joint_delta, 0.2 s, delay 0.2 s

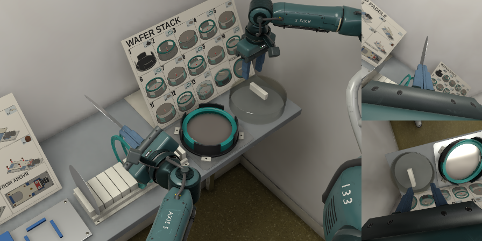R joints 100 51 -98 79 -84 91 -139, 535 -333 1041, 1 1 -100, 24 97 1, 44. L joints 111 52 -113 122 8 -52 -54, 578 149 1180, 96 -24 -14, -15 -88 45, 0. Torso joints 430. Base. Camera 82 564 1920, 42 -52 -74, -79 -61 -2

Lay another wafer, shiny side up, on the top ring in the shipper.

L377368570509452340686500 B500500500
